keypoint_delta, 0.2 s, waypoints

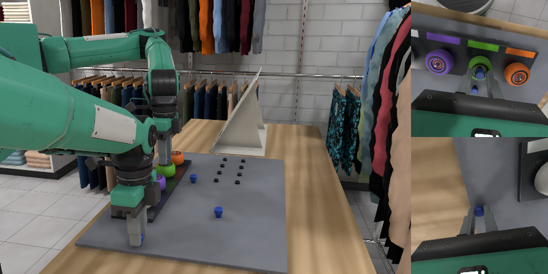R -129 389 577, 1 100 1, 21 -1 98, 18. L -109 344 884, 0 100 0, 20 0 98, 29. Base. Camera 421, 0 30 95, 100 -1 0

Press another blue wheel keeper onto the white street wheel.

R501500499502500519495500483 L500500500501501506499500496 B500500500
